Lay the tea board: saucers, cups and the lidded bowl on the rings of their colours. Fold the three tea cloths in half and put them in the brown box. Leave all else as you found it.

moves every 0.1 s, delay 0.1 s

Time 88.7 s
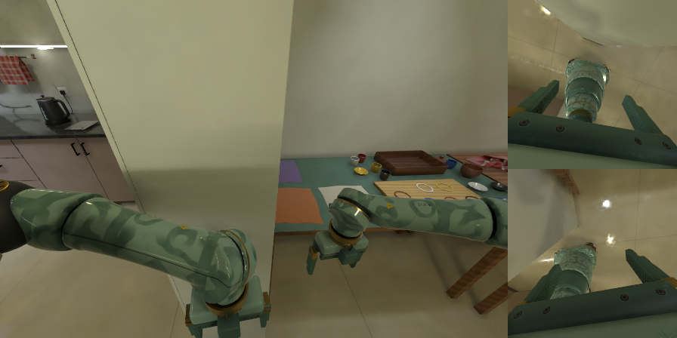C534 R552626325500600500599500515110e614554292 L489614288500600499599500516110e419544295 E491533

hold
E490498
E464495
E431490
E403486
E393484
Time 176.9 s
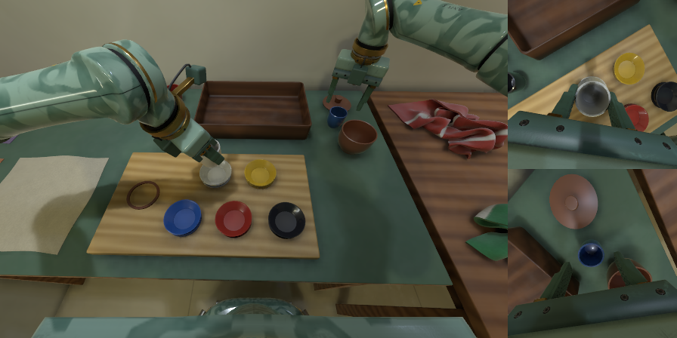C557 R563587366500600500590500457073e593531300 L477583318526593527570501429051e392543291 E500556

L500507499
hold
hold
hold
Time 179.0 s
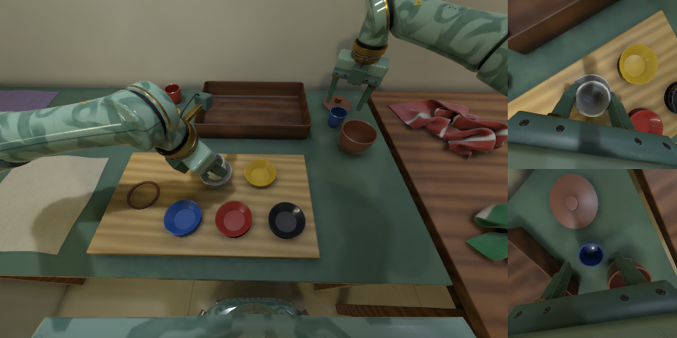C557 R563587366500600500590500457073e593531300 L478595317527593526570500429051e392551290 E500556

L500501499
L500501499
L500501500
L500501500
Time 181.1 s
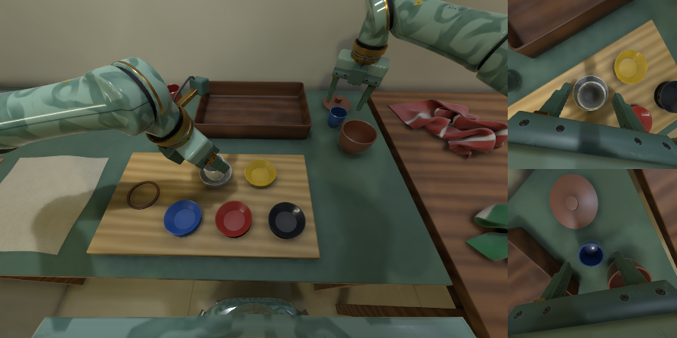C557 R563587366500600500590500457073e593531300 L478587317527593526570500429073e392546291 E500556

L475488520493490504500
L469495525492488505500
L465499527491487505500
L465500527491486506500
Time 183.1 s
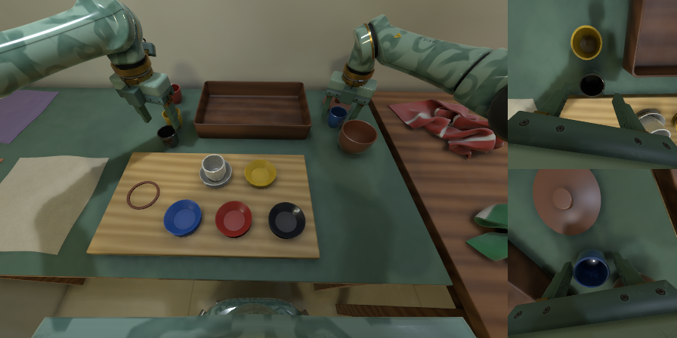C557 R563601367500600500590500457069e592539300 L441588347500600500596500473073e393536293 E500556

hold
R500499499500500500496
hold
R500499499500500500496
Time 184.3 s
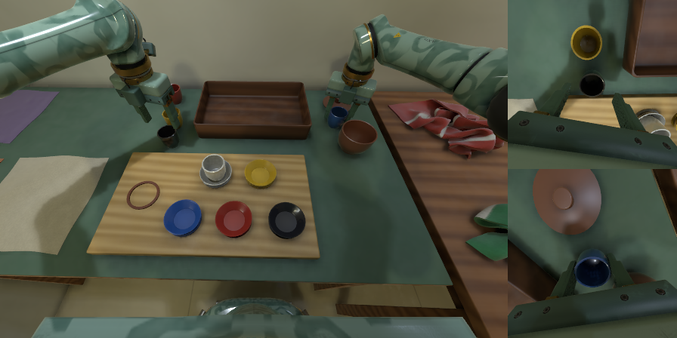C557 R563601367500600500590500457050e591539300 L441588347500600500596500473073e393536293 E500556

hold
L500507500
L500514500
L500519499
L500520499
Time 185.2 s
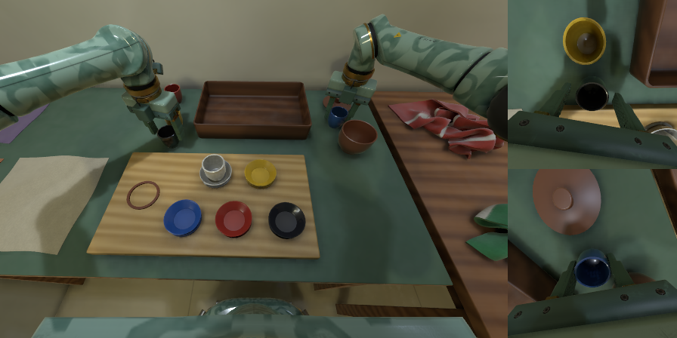C557 R563601367500600500590500457050e591539300 L441600347500600500596500473073e393542292 E500556

hold
L500501500
hold
L500499499500500500496
hold
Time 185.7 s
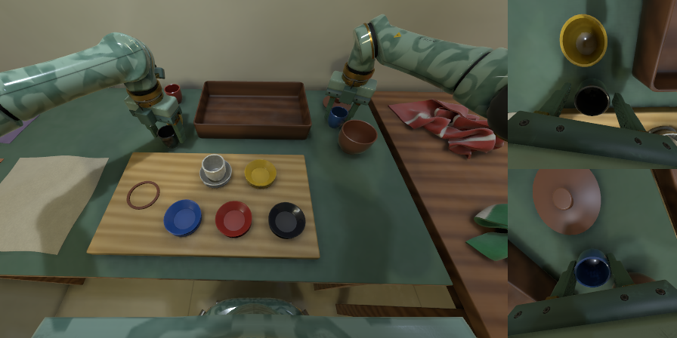C557 R563601367500600500590500457050e591539300 L441602347500600500596500473073e393543292 E500556

L500499499500500500496
hold
L500500500500500500496
hold
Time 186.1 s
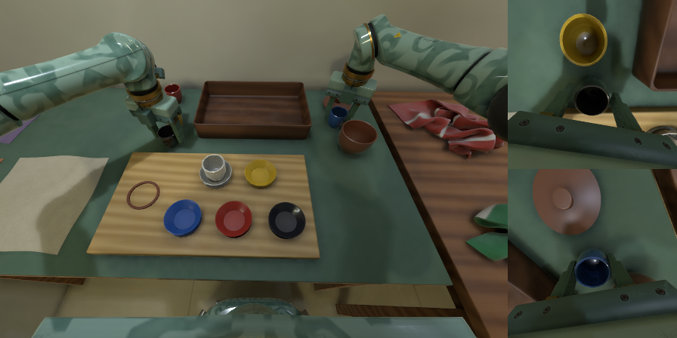C557 R563601367500600500590500457050e591539300 L441602347500600500596500473065e393543292 E500556

L500499499500500500496
L500499499
L500499499501500500496
hold
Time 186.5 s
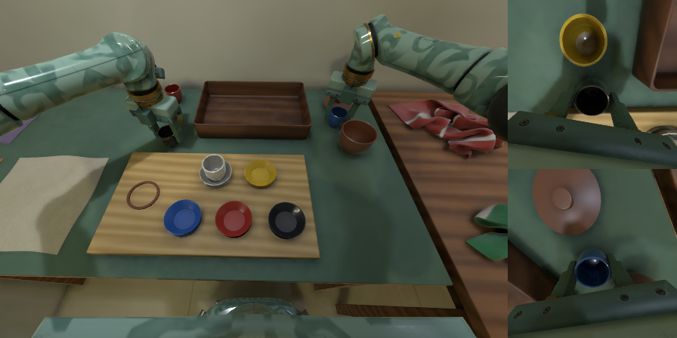C557 R563601367500600500590500457050e591539300 L441602347500600500596500473057e393543292 E500556

L500499500500500500496
hold
L500500499500500500496
L500500499
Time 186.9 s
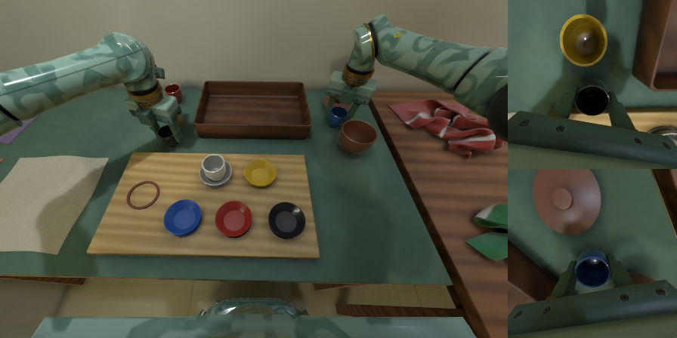C557 R563601367500600500590500457050e591539300 L441602347500600500596500473051e393543292 E500556

hold
hold
L500490499
L500480499
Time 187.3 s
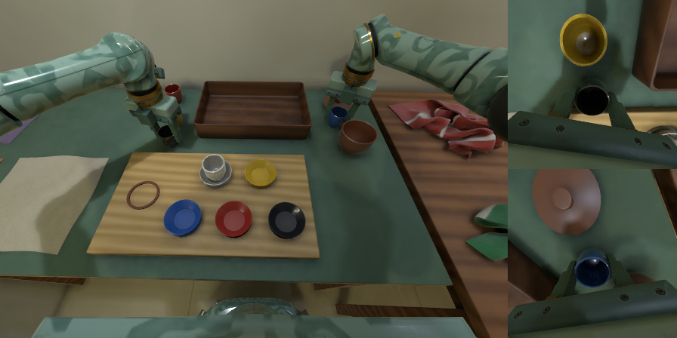C557 R563601367500600500590500457050e591539300 L441602347500600500596500473051e393543292 E500556

L500468500
L501461499
L503458497
L507461493
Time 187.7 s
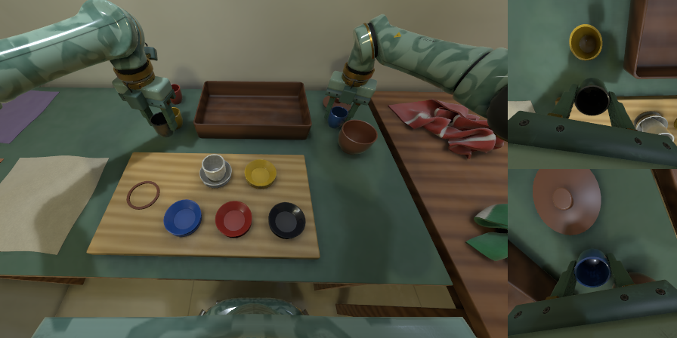C557 R563601367500600500590500457050e591539300 L441591347500600500596500473051e393537292 E500556

L517471486
L526482479499502500500
L533492473499503500500
L537497470500503500500
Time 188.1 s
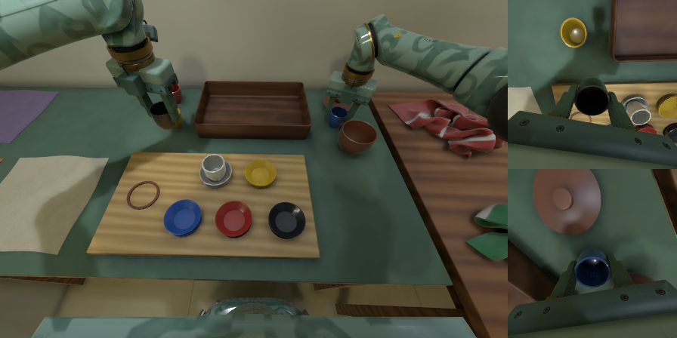C557 R563601367500600500590500457050e591539301 L447578342500600500596500472051e394529293 E500556

L539500469500502500500
L540500469500502500500e516498510
L539499469499503499500
L539500468499503499500
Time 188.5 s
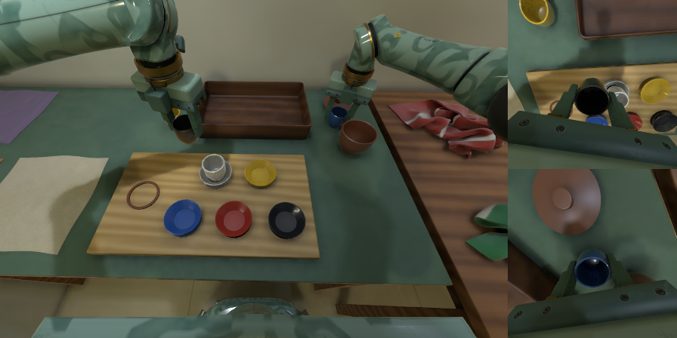C557 R563601367500600500590500457050e591539300 L465578328499600501595501468051e399527296 E500556

L539499468500503499500
L539499468500503500500
L539499469
L539500469500502500500
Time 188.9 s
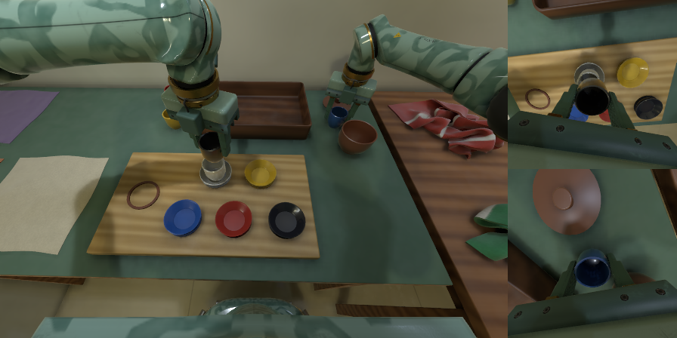C557 R563601367500600500590500457050e591539301 L481578315499600500593501465051e408524301 E500556

L539500468500503499500
L539499468500503499500e536496509
L539499469499503499500e539498508
L539499469
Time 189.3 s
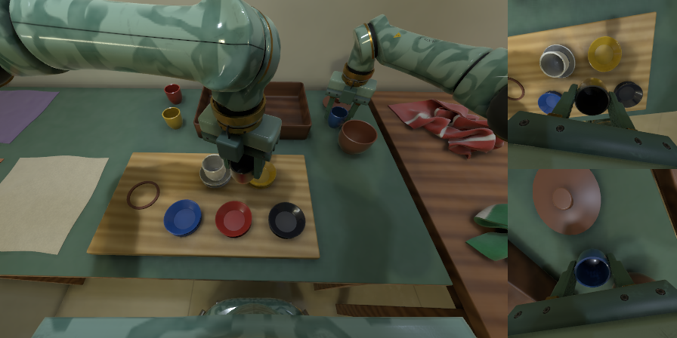C557 R563601367500600500590500457050e591539301 L495578303499600501592501462051e423521305 E500556

L538499469500502499500
L536500471500503500500
L530504476
L522508482500502499500
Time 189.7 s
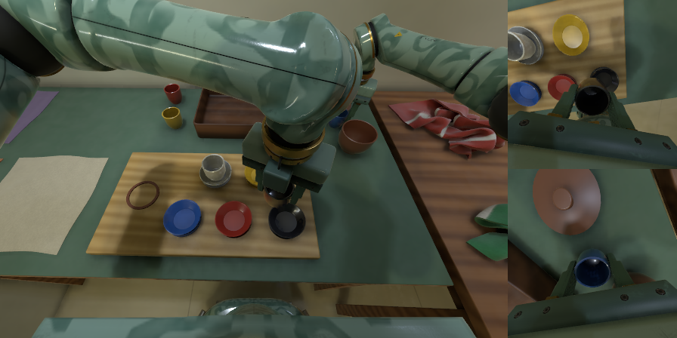C557 R563601367500600500590500457050e592538300 L510578291499600500591501459051e440518306 E500556

L512514489e514513501
L505518495e507518502
L501518499
L500514500
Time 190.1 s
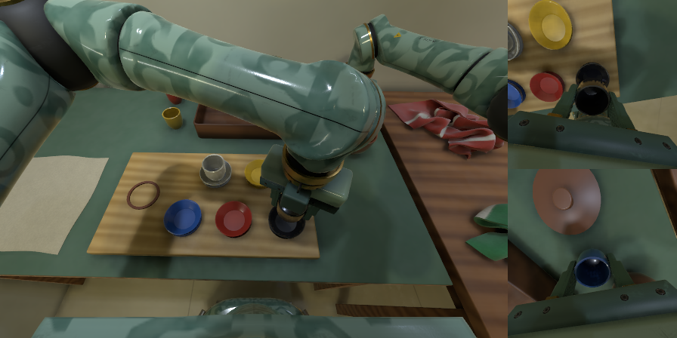C557 R563601367500600500590500457050e591539301 L517585286500600500590500457051e448522306 E500556

L500507499
L500502499
hold
hold
hold
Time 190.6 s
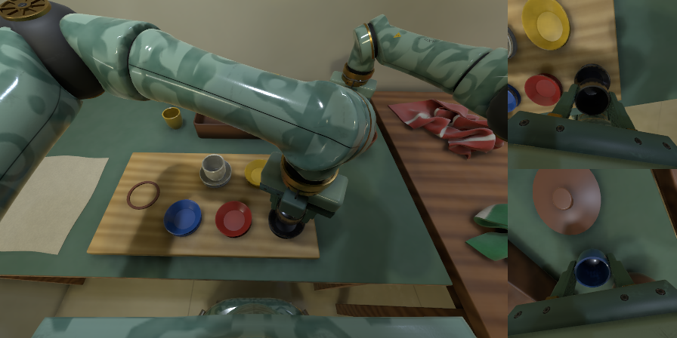C557 R563601367500600500590500457050e591539300 L517587286500600500590500457051e448525307 E500556

L500502500
L500504500
L500505500
L500505499
L500505499
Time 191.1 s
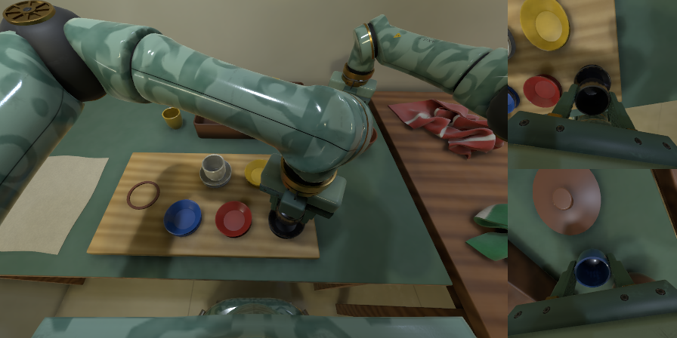C557 R563601367500600500590500457050e591539300 L517589286500600500590500457051e448526307 E500556

L500505499
L500505500
L500505500
L500505500
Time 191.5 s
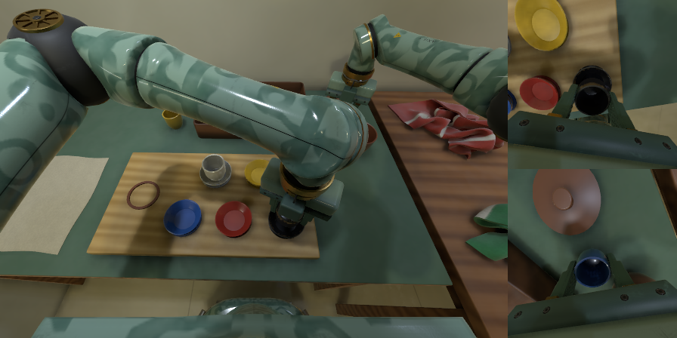C557 R563601367500600500590500457050e591539300 L517591286500600500590500457051e448528307 E500556

L499506499
L499506499
L500505499
L500503500
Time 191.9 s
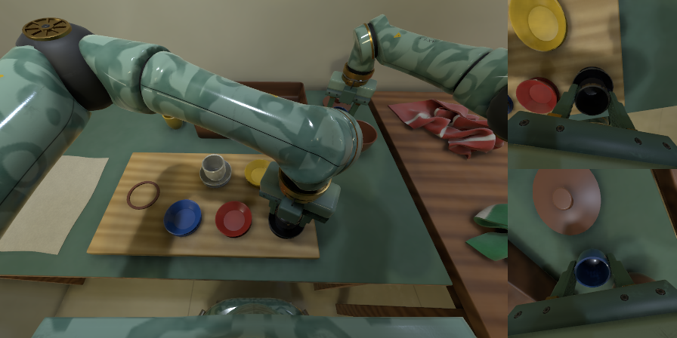C557 R563601367500600500590500457050e591539300 L517594286500600500590500457051e448530307 E500556

hold
L500501499
L500501499
L500501499
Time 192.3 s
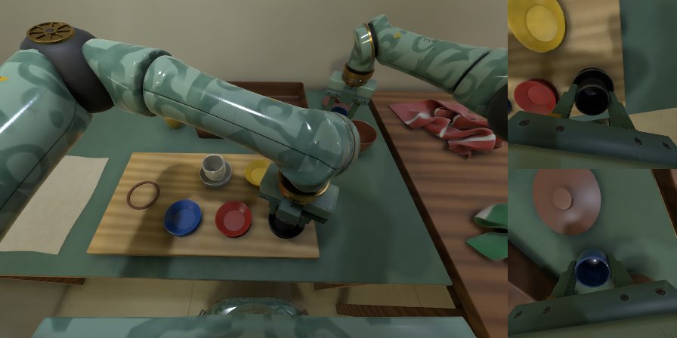C557 R563601367500600500590500457050e591539300 L517595286500600500590500457051e448531307 E500556

L500501500
L500502499
hold
L500499499
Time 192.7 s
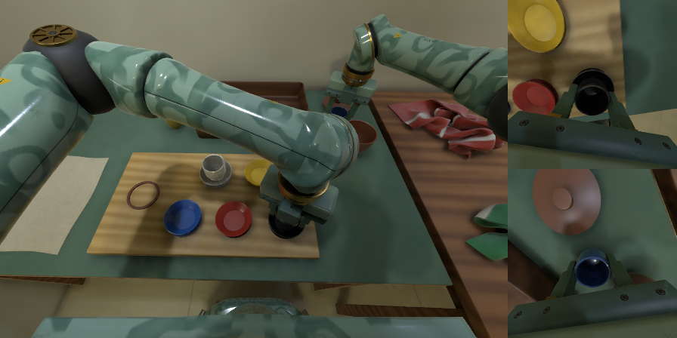C557 R563601367500600500590500457050e591539300 L517596286500600500590500457051e448531307 E500556

hold
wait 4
L500500499500500500522
hold
hold
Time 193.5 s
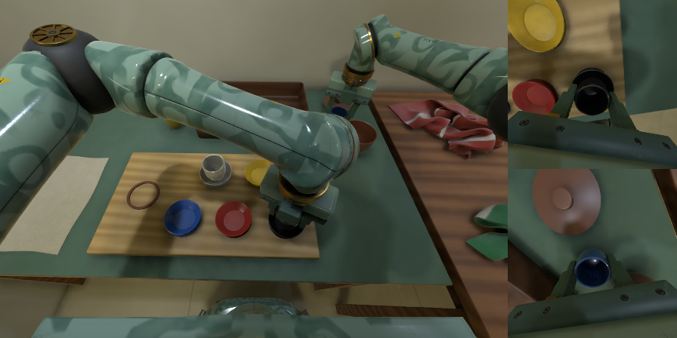C557 R563601367500600500590500457050e591539300 L517596286500600500590500457068e449531307 E500556

hold
L500498500
L500490500
L499481500
L499471500
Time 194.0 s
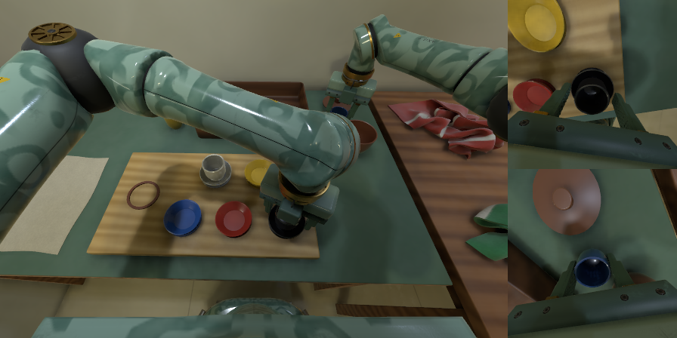C557 R563601367500600500590500457050e591539300 L517595286500600500590500457073e449530307 E500556

L496467502
L488471511
L478481521500499501500
L470491530e464502501
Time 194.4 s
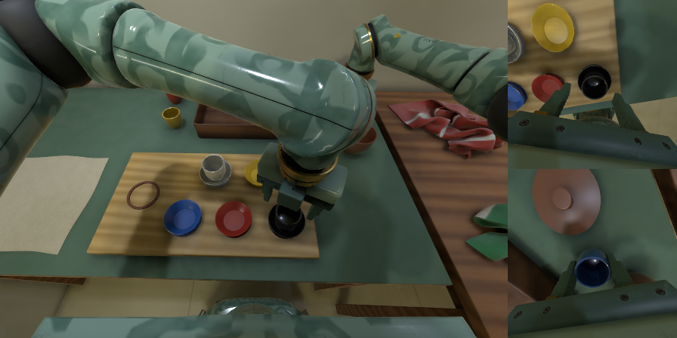C557 R563601367500600500590500457050e591539301 L516584287500600500590500457073e445521306 E500556

L465497535500499500500
L463500537500499500500
R500498499 L463500537500498500500
R500490499 L463499537
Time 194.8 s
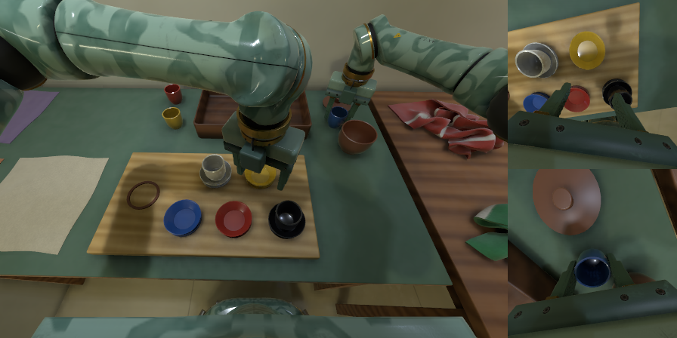C557 R563601367500600500590500457050e591539300 L501580302500600500591500458073e429522306 E500556

R500480500 L463499537
R500468500 L463499536501499501500e472509493
R499461499 L463500536501498501500
R496459497 L464500536
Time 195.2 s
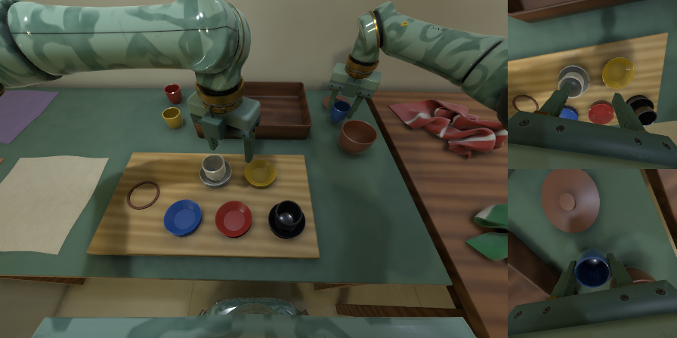C557 R563594367500600500590500457050e592535300 L486580318500600500592499460073e415526303 E500556

R492461494 L463499537
R483471487500498500500 L463499537500499501500
R474482479500495500500 L463500537
R467492473499494500500 L464500536501498500500
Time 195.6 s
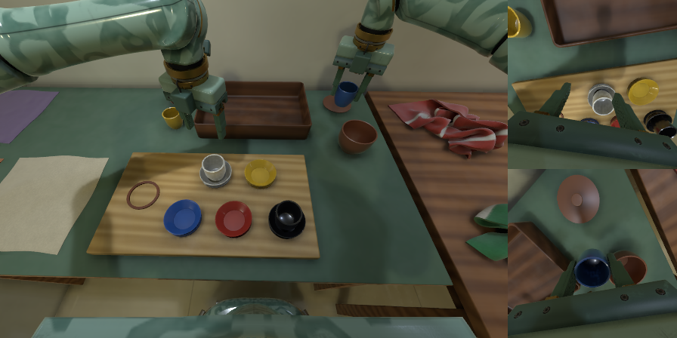C557 R561580365500600500590500457050e593526299 L473580331500600500592500461073e407528300 E500556

R463497470499494501500 L464499536
R460499469499494501500 L463499537
R460499468500494501500 L464499536501499501500
R460500468500494501500 L466499535501498501500
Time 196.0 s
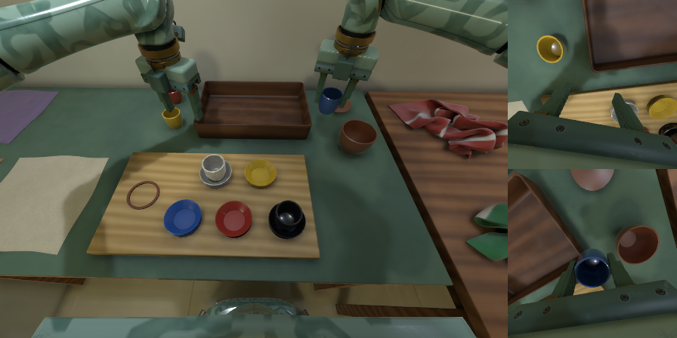C557 R546577353501600500594499466050e594524299 L456580349500600499593499463073e403531299 E500556

R460500468499494501500 L469500532
R460500468499494500500e485505507 L474502527
R460499469499495500500 L479505522
R460499469500495501500 L488510513
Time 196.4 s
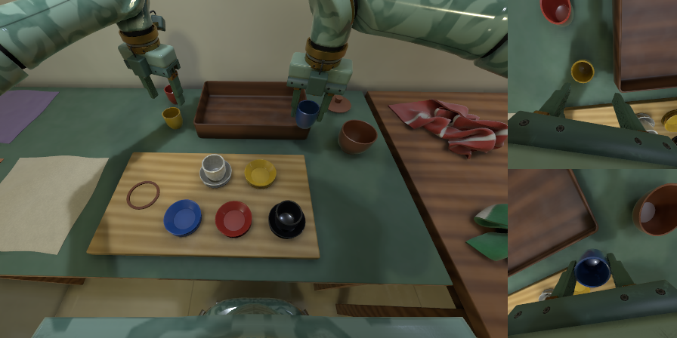C557 R531577341500600500596500473050e590525301 L444581361500600499593500464073e406532300 E500556

R461499468500494501500 L495515506
R461499468500494501500 L499516502
R461499468499494500500 L500513500500499500500
R461499468499494500500 L501507500
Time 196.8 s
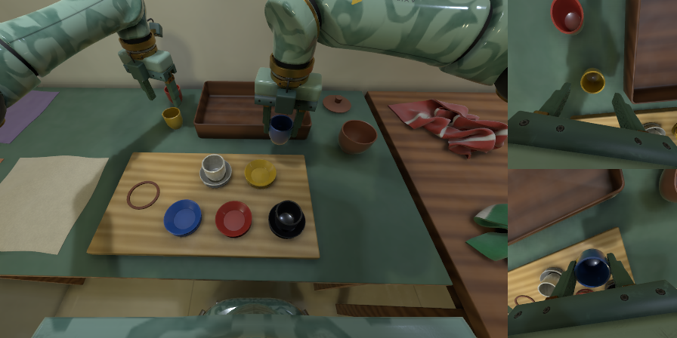C557 R513577327500600501598500481050e582526304 L439587366500600500593500464073e407536301 E500556

R461499468500494501500
R461499469500494501500
R461499469500494500500e465505504
R461499469500494500500e463504502
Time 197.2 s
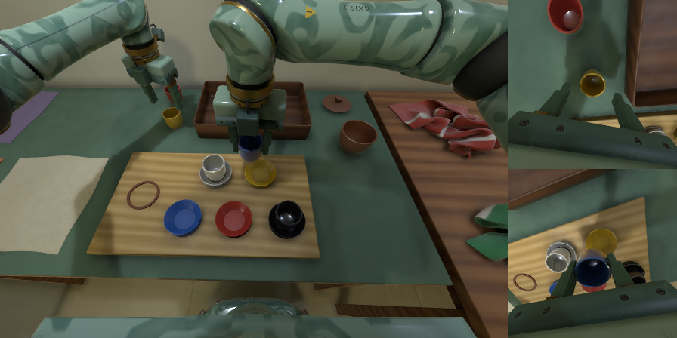C557 R499577316500600500599500489050e569526306 L439589366500600499594500465073e408537301 E500556

R461499468500494501500
R461499468500494501500
R461499468500494501500
R462499470500495500500
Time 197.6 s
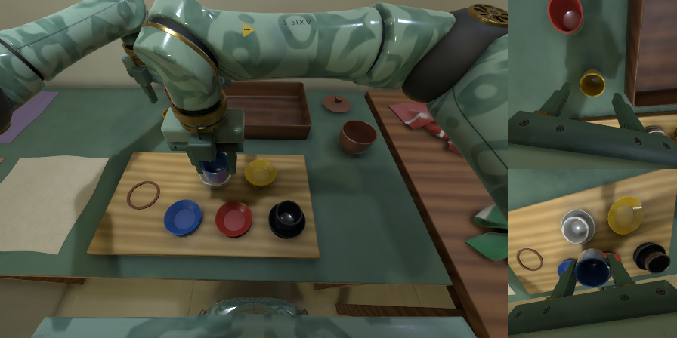C557 R481577302501600500600499499050e553527307 L439589366500600499594500465073e408537301 E500556

R465500471500495500500
R471503476500495501500
R478507482500496501500
R488514489e487514497
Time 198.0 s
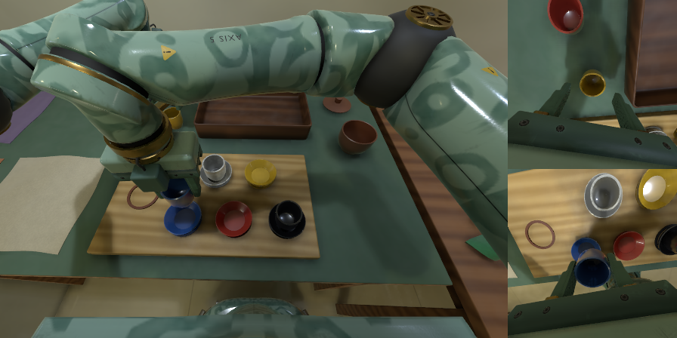C557 R466578290501600501600499506050e537526303 L439589366500600499594500465073e408537301 E500556

R495518495
R499518498
R500513499
R500507499
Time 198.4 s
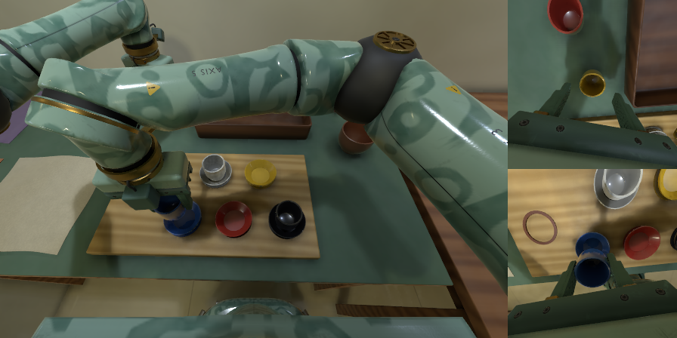C557 R463583287500600500600500508050e534531302 L439588366500600499594500465073e408537301 E500556

hold
hold
hold
R501501499
R501503500
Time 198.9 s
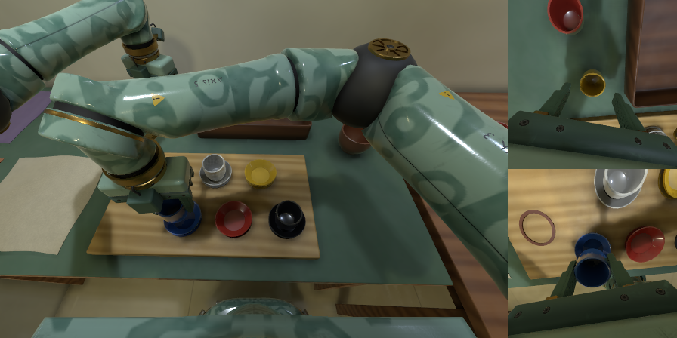C557 R463586287500600500600500508050e534533302 L439588366500600499594500465073e408537301 E500556

R500504500
R500504500
R500505499
R501505499
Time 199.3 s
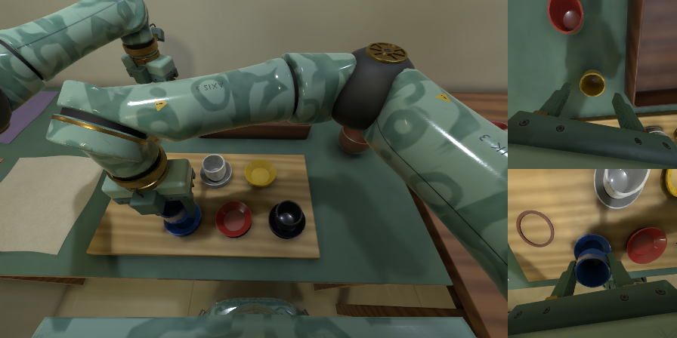C557 R463588287500600500600500508050e534534302 L439588366500600499594500465073e408537301 E500556

R501505499
R501504500
R500504500
R500505500
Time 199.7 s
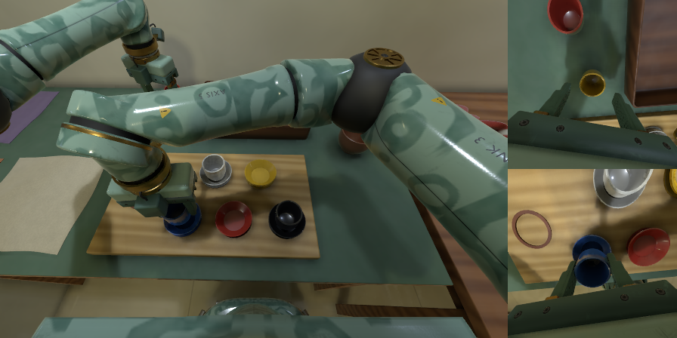C557 R463590287500600500600500508050e534535303 L439588366500600499594500465073e408537301 E500556

R500505499
R501505499
R501504499
R500504500
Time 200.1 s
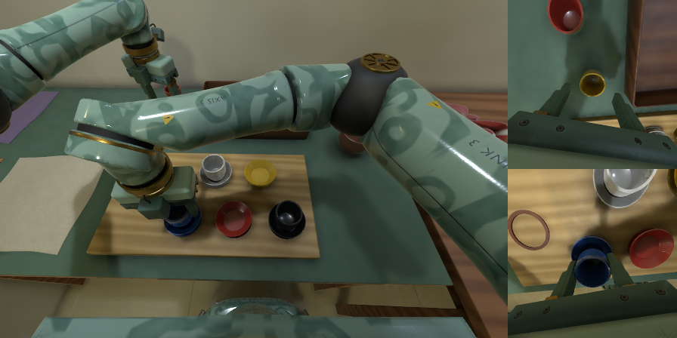C557 R463593287500600500600500508050e534536303 L439588366500600499594500465073e408537301 E500556

R500504500
R500503499
hold
R500501499
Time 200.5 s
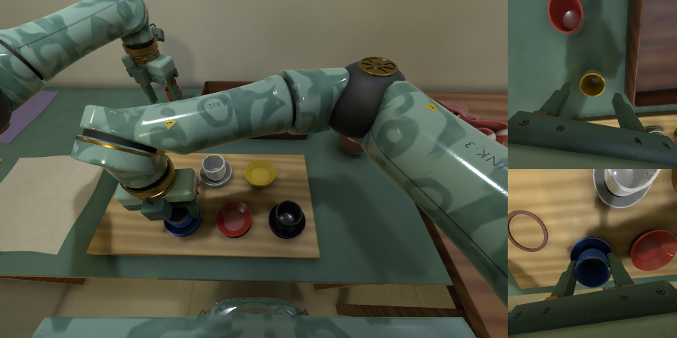C557 R463594287500600500600500508050e534537303 L439588366500600499594500465073e408537301 E500556

hold
R500501499
R500501499
R500502499
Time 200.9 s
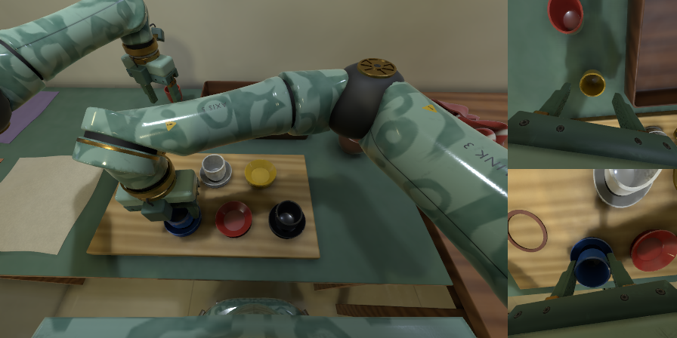C557 R463595287500600500600500508050e534538302 L439588366500600499594500465073e408537301 E500556

hold
R500501500
R500501500
R501501499
